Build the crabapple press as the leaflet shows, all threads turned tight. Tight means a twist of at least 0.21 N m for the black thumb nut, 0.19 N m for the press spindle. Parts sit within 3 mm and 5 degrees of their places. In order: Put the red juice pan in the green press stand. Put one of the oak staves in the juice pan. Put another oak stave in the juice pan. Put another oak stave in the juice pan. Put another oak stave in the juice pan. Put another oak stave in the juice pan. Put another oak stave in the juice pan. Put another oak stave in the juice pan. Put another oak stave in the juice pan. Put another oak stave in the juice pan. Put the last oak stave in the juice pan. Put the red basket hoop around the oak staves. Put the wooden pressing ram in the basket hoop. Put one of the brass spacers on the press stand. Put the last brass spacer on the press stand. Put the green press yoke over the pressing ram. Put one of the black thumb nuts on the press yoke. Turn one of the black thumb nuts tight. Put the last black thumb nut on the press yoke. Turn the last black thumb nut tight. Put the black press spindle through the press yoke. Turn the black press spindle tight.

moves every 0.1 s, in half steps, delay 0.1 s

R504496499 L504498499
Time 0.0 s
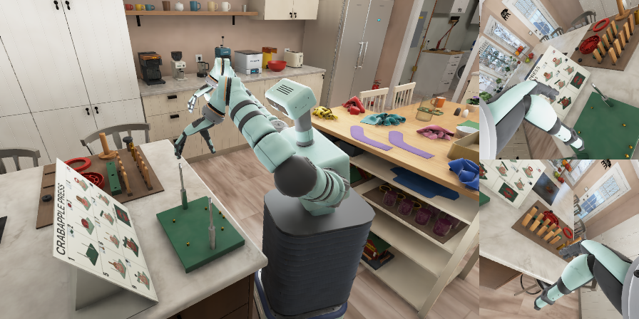C530 R460594530500600500403500478081t513490603i518589604m503590605e508595589 L470588418500600500597500522081t513510603i518411604m503410605e533576368

R504496509t500506501i500494501m500494500 L511498492500498500500
R507494525500496500500t500511501i500489501m500488500 L523500481500496500500
R511490547500494500500t500511501i500488501m500488500 L539504468500494500500
R513486569500492500500t500512500i500489500m500488500 L553506457500490500500
R514484587500490500500t500506500i500497500m500498500 L567508447500486500500
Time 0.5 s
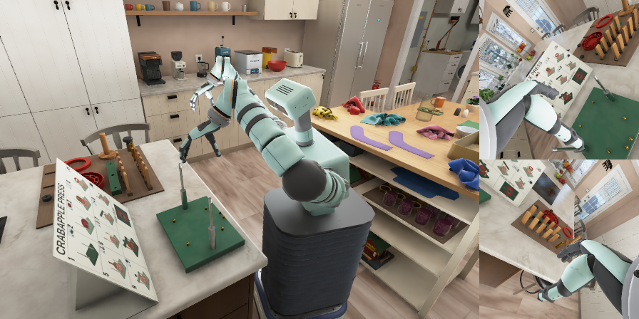C530 R461593538500600500403500474065t513500605i518577606m503578605e513595592 L475590413500600500597500526081t513510603i518411604m503410605e537576364

R516484597500488502500t501523499i500486500m500493500 L574510437500486500500
R517484601500488502500t500503500i500498500m500497500 L577512433500484500500
R517484603502488500500t501516498i500490499m500493499 L579512432500484498500
R515486603502488500500t500492500i500504500m500499500 L577512433500484498500
R513486601502488500500i500503500 L577512433500484498500
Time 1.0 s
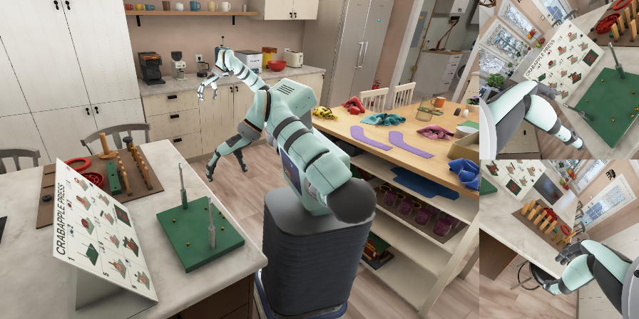C530 R465589565500600499407500464040t513516604i518567605m503570605e536592598 L496594396499600500592501539081t513510603i518411604m503410605e557580352

R514486595502488500500e509506502 L577512433500484498500
R514486587502490500500 L579512434500484498500
R511488569502492500500 L579512434500484498500
R509492547502494500500 L579510432500484498500
R505494526 L573510435500486498500
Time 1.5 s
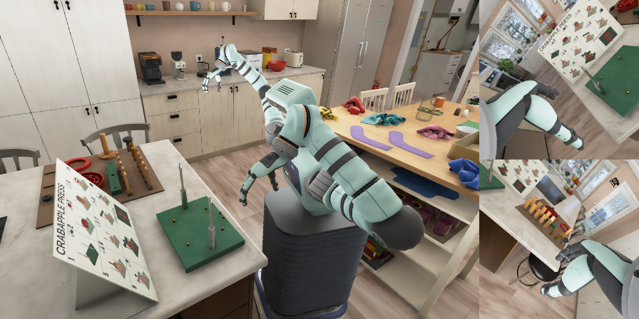C530 R467587588500600499411499455052t513507605i518571606m503571605e540592598 L516598378499600500585501553081t513510603i518411604m503410605e580591346

R503496507 L565510443500486498500
L551508456500488498500
L537504469500492498500e542516508
L523500481
hold
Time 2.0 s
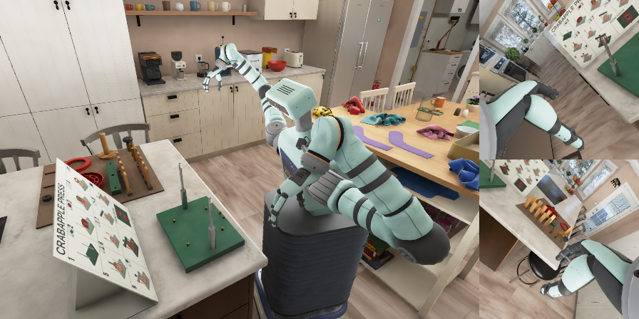C530 R468586590500600500411500455052t513507605i518571606m503571605e540592598 L530600366500600501579500561081t513510603i518411604m503410605e596602346

hold
hold
hold
hold
L504496499
R506494501 L506494499
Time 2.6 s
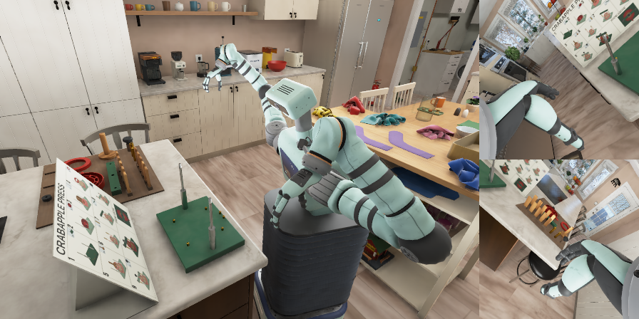C530 R468586590500600500411500455052t513507605i518571606m503571605e540592598 L530600366500600500579500561081t513510603i518411604m503410605e598602346

hold
hold
R502496500
hold
hold
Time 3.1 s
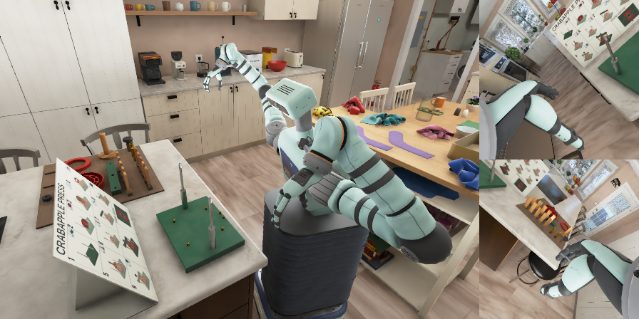C530 R468586591500600500411500455052t513507605i518571606m503571605e540592598 L531600365500600500579500561081t513510603i518411604m503410605e598602346

R504490499e500494500 L504492499e509490504
R506480501e508478499 L506480501498500502500e527468513
R508468500500500502500e516460499 L509468502e538448519
R508456500e514450499 L509458502e539434521
R506446501e504448499 L506450501e532428520
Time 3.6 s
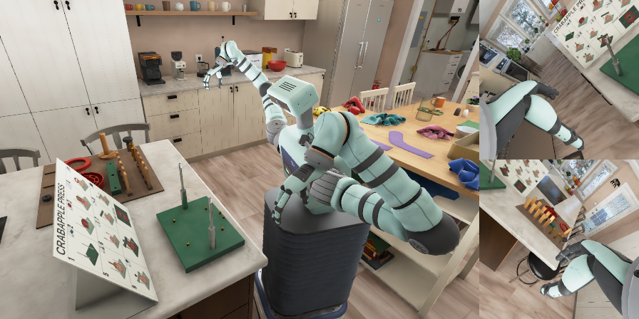C530 R468582591500600500411500455052t513507605i518571606m503571605e541588598 L531596365500600499579501561081t513510603i518411604m503410605e603596349

R502448500e496452501 L502448500e526428518
R500456498e499458504 L500456500e521436514
R500458500e503458504 L500460500e521442512
R502458500e501462504 L502458500e518444511
R502460500e501464504 L504460499e516446509
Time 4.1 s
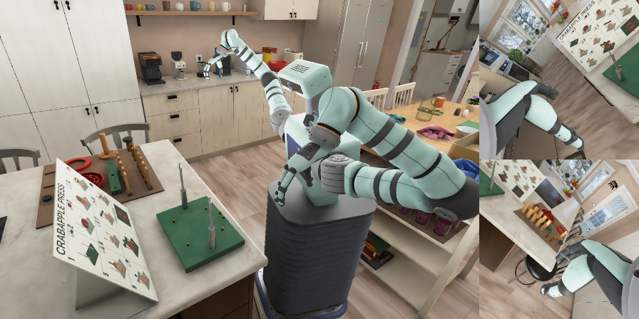C530 R469569591499600500411499455052t513507605i518571606m503571605e542574598 L532583366500600500579501561081t513510603i518411604m503410605e610577354

R502458500e497464505 L502460500e516446509
R502456500e493466503 L502458500e514444510
R500458498e494466503 L502460500e514446508
R500460498e497466505 L500462500e514446508
R502456500e491468504 L500458498e512442510
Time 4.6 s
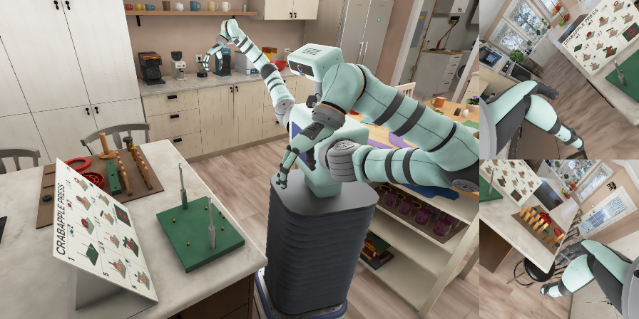C530 R469559591499600500411499455052t513507605i518571606m503571605e541565599 L532573366499600500579501561081t513510603i518411604m503410605e614562356

R502456500e488470502 L502456498e512444510
R500460498e494468501 L502460500e512446510
R500460498e492466501 L502460500e513442514
R500458498e490468500 L500458500e514438518
R500460500e492468500 L500460500e514436522
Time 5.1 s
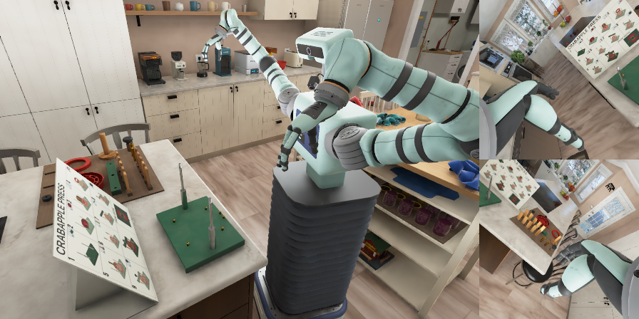C530 R469549591499600500411499455052t513507605i518571606m503571605e539556600 L532563366500600500579501561081t513510603i518411604m503410605e617546359

R500466500e500464502 L500468498e517436523
R500478498e513464504 L500478498e517440523
Re511478502 L502490500502500500500e513458524
R502496500 L502496500e507482515
R502498500500500498500
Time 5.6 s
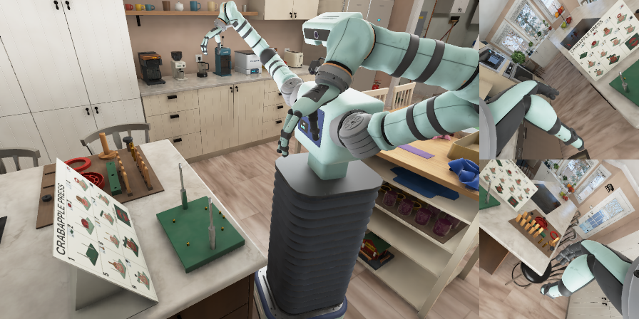C530 R468541591499600500411499455052t513507605i518571606m503571605e540548601 L531555366500600500579500561081t513510603i518411604m503410605e621530365

hold
hold
hold
B500498503
B499494510
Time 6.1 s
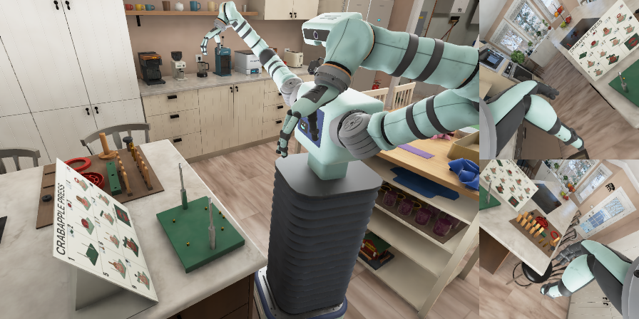C530 R468541591500600499411500455052t513507605i518571606m503571605e539548600 L531555366500600500579500561081t513510603i518411604m503410605e621530366

B499489518
B498484526
B498479534
B498475541
B498471547
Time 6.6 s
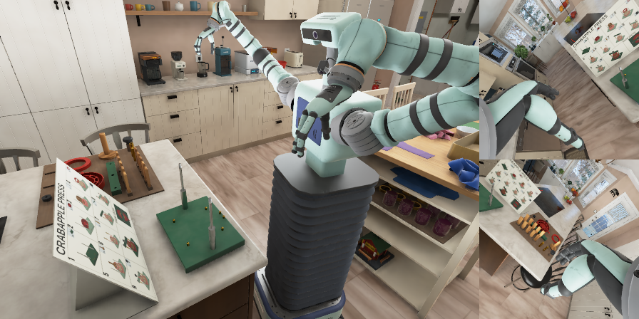C530 R459541587500600500415500448052t513507605i518571606m503571605e528548603 L539556368500600501574500567081t513510603i518411604m503410605e628530376

B497467553
B497463560
B497460565
B497457569
B497455573
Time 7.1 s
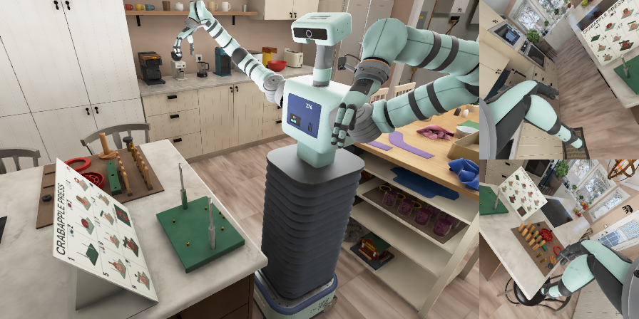C530 R438541578500600500426500433052t513507605i518571606m503571605e499548607 L557555378500600500561500580081t513510603i518411604m503410605e645530406

B497453576
B497451579
B498449581
R498498498 B498449582
B497449583
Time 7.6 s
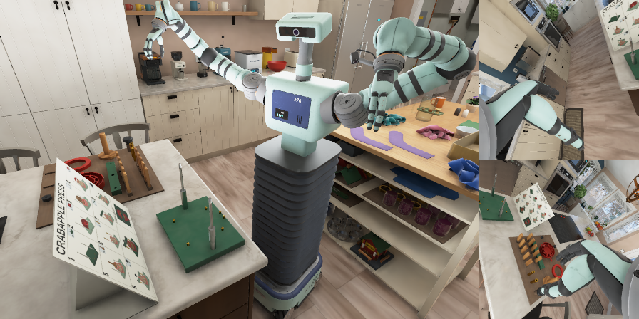C530 R409541557500600500448500414052t513507605i518571606m503571605e459548602 L581555399500600500535500594081t513510603i518411604m503410605e657530452

B497449583
B498450580
B498451579
B497453576
B497455573
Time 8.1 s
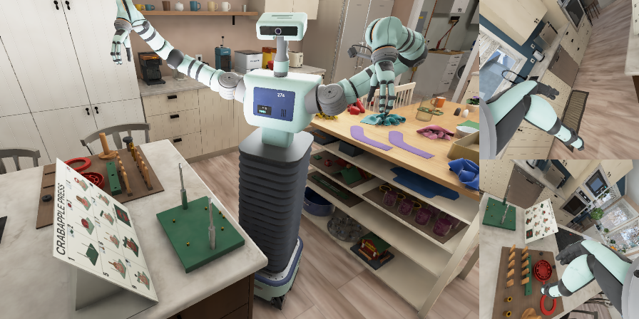C530 R384541523501600500480500402052t513507605i518571606m503571605e420548583 L599555432500600500502500600081t513510603i518411604m503410605e655530502

B497458569
B498461564
B498464558
B497467552
B497471547
